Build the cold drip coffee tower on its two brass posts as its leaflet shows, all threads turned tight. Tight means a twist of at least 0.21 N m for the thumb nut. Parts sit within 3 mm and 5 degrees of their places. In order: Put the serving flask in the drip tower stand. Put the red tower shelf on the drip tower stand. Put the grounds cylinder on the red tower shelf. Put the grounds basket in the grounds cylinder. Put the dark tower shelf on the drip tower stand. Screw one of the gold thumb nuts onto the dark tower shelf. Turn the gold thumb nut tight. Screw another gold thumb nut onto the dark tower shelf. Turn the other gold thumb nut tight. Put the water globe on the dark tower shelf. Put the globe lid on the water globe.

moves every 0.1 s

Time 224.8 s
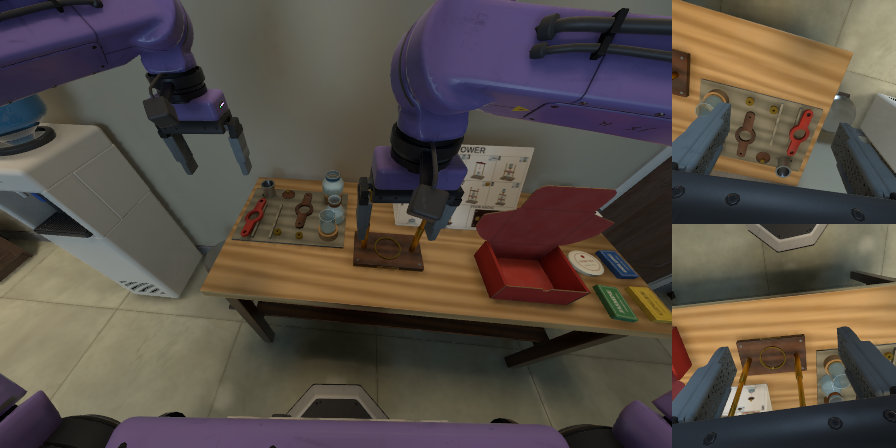C549 R520565306500600500400500502094e595517267 L443561342500600500400500502094e398520272 E501549

hold
R500498500 L500498500
R500493500e500493500 L500493500e500493500
R500485500e500485500 L500485500e500485500
R500476500e500477500 L500476500e500477500
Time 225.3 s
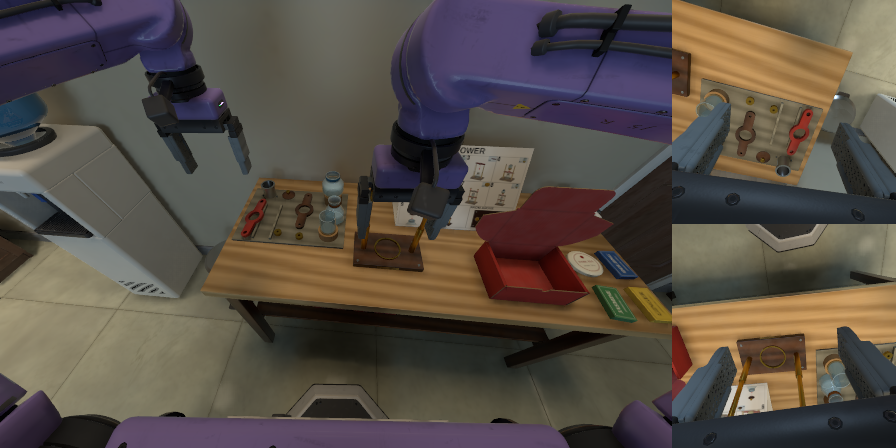C549 R520564306500600500400500502094e595517267 L443560342500600500400500502094e398520272 E501549

R500469499e499472499 L500469499e502472499
R500468499e499471498 L500467499e502471499
R500470499e499471499 L500469500e502471499
R500471500e499472499 L500471500e501472500
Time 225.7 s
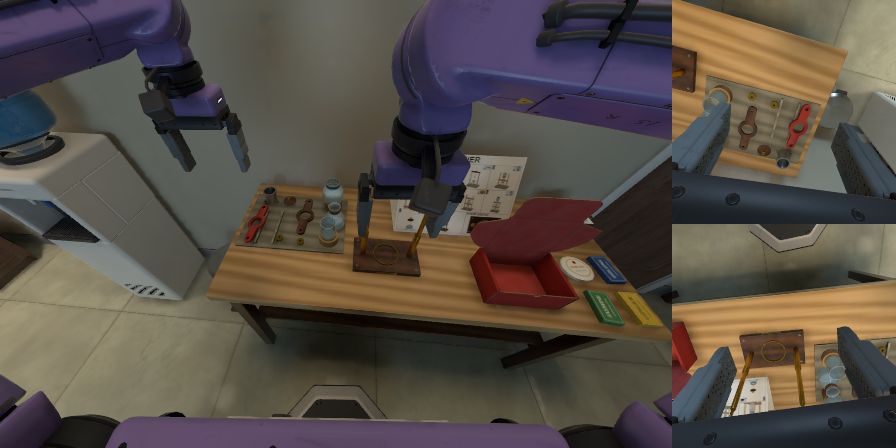C549 R520563306500600500400500502094e594516267 L443559342500600500400500502094e399519272 E501549

R500473500e500473500 L500474500e500473500
R500473501e500473500 L500474500e500474500
R500474500e500474501 L500474500e499474500
R500473500e500473500 L500473500e500473500
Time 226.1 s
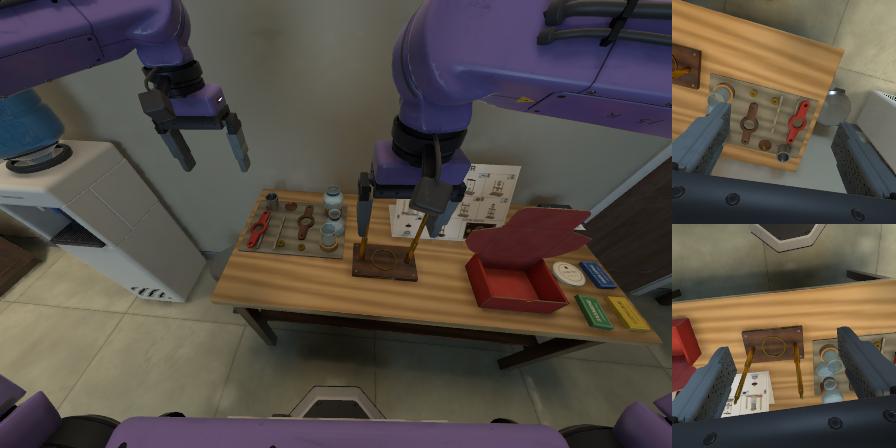C549 R520563306500600500400500502094e594516267 L443559342500600500400500502094e399519271 E501549

R500473500e500473500 L500473500e500473500
R500474500e500473500 L500473500e500473500
R500474500e500473500 L501474500e500473500
R500477500e501474501 L501477500e498474501
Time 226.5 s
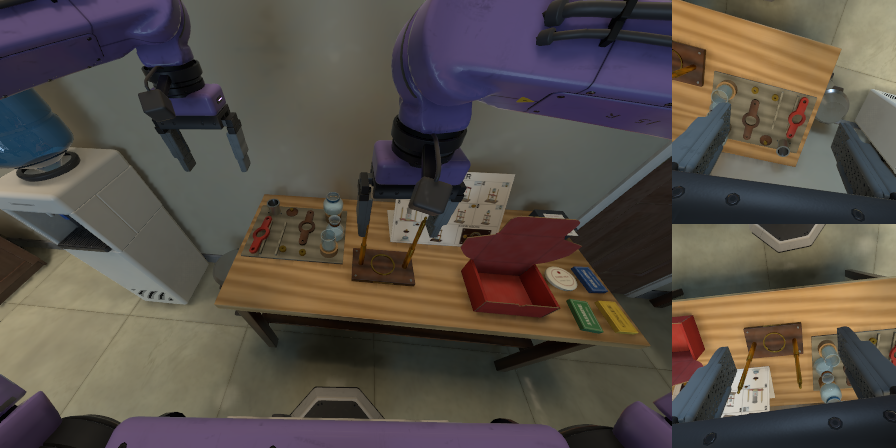C549 R520563306500600500400500502094e594516267 L442559342500600500400500502094e399519272 E501549

R500483500e502479502 L500483500e497479501
hold
hold
L500499500
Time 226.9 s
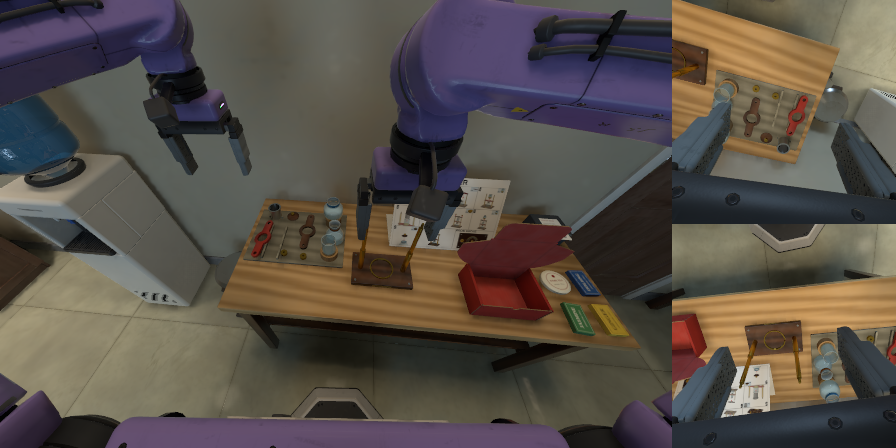C549 R520565306500600500400500502094e595517268 L443561342500600500400500502094e398520272 E501549

hold
hold
hold
B506500500
B518500500
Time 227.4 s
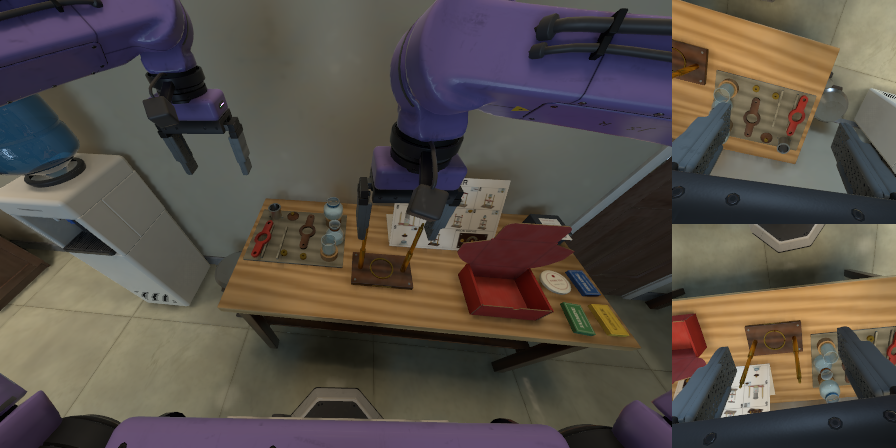C549 R520565306500600500400500502094e595517268 L443561342500600500400500502094e398520272 E501549

B534500500
B548500500
B557500500
B559500500
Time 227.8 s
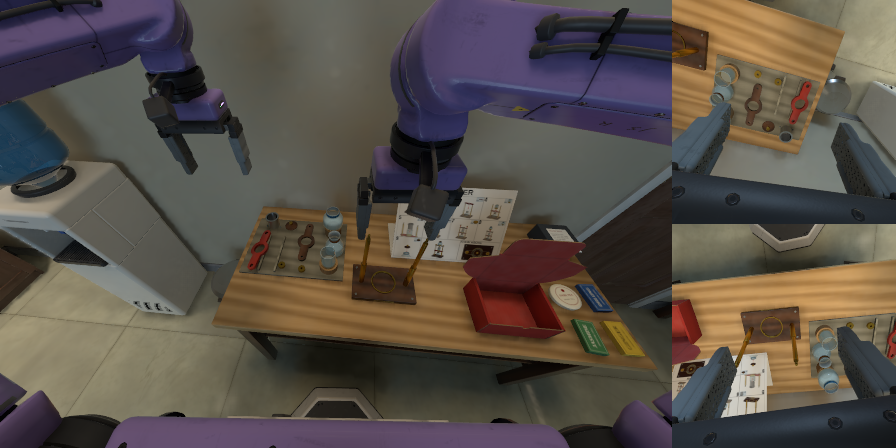C549 R520565306500600500400500502094e595517268 L443561342500600501400500502094e398520272 E501549

B554500500
R500498496 B545500500
B531500501
B514500500
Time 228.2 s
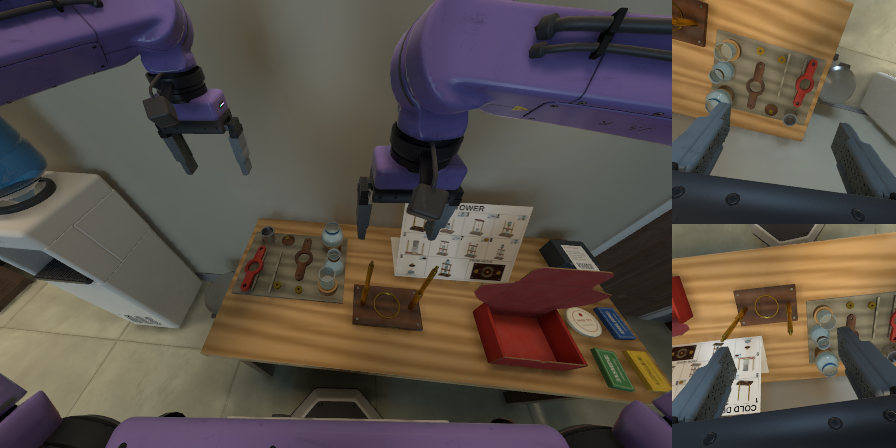C549 R520565306500600499400500502094e595517266 L443561341500600500400500502094e398520270 E501549

B503500493
B499500481
L501498496 B499500466
B499500452
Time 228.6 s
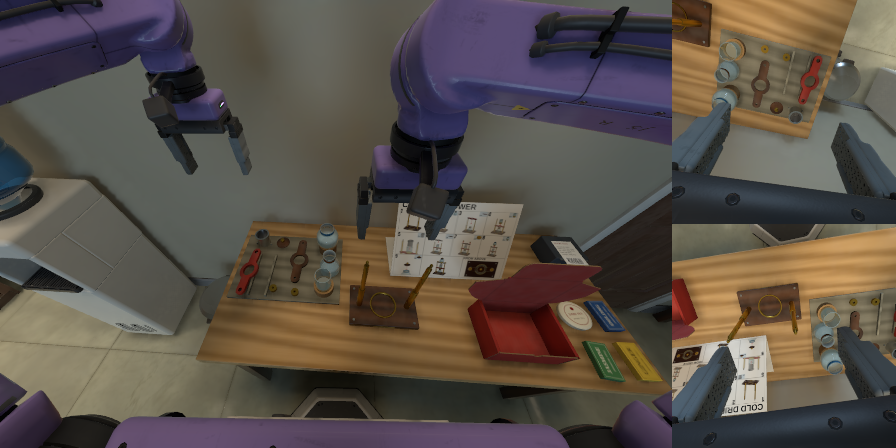C549 R521564306500600500400500502094e595517268 L443560342500600501400500502094e399520273 E501549

R503501503 L503501504 B500500440
B500500431
R502500499 L502499500 B500500425
B500500421
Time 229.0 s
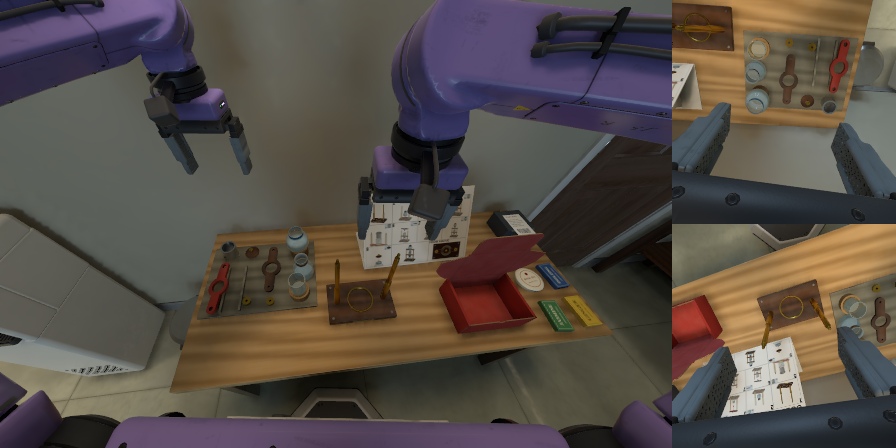C549 R521565306500600500400500502094e596517264 L443561342500600500400500502094e400520274 E501549

B500500420
L501500500 B500500421
B500500426
B500500434
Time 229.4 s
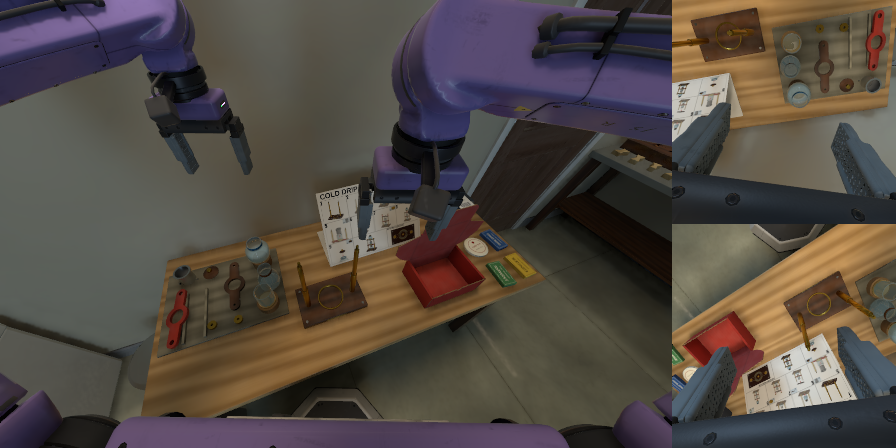C549 R521565306500600500400500502094e595517267 L443561342500600500400500502094e398520272 E501549

L499500499 B500500444
B500500456
B500500469
B500500483
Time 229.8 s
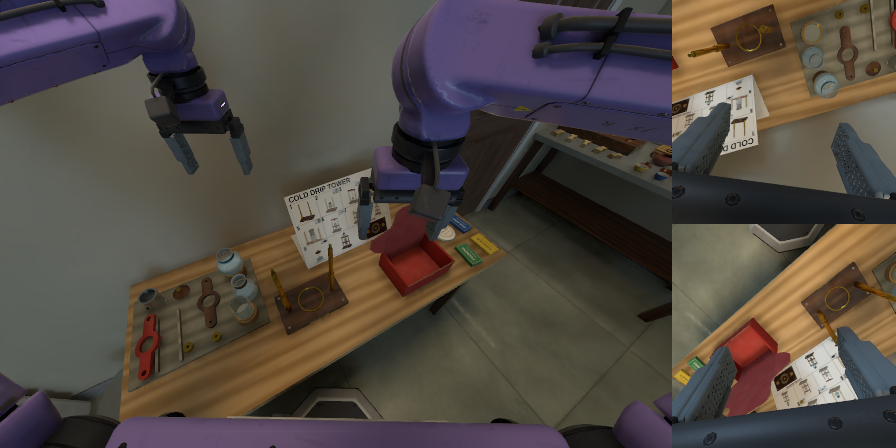C549 R521565306500600500400500502094e594517267 L443561342500600500400500502094e398520272 E501549

R498500501 L497500500
R498500501
hold
hold
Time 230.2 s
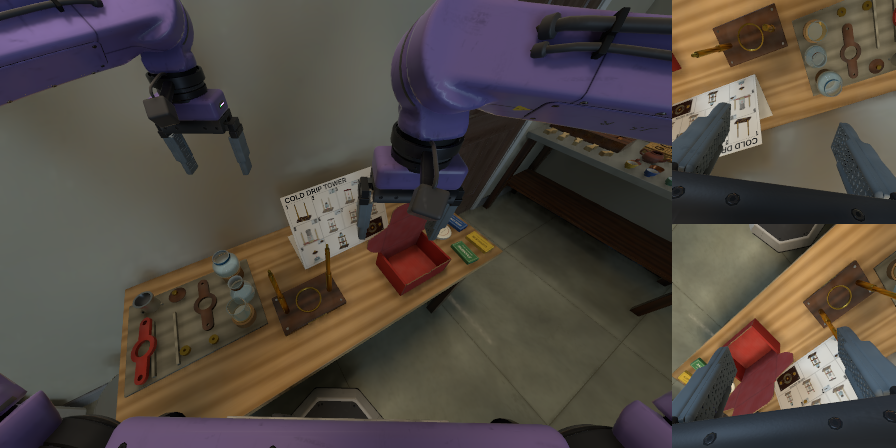C549 R521565306500600500400500502094e595517267 L443561342500600500400500502094e398520272 E501549

hold
hold
hold
hold
E503500
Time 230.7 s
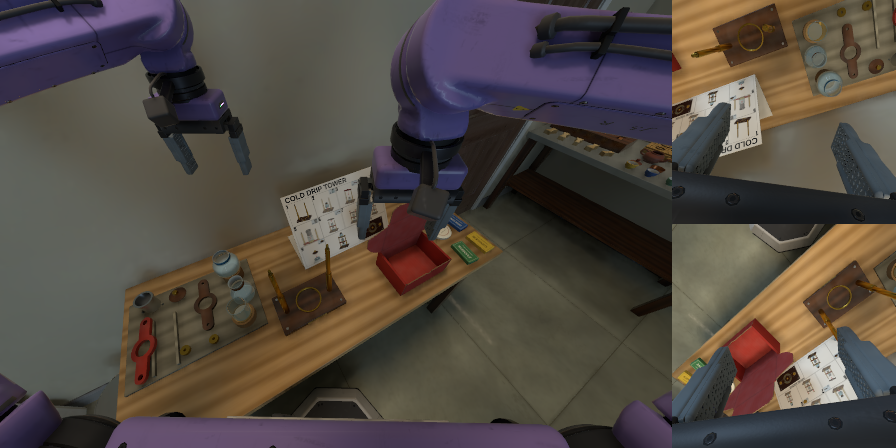C549 R521565306500600500400500502094e595517267 L443561342500600500400500502094e398520272 E501549

E521500
E551499
E586499
E613498
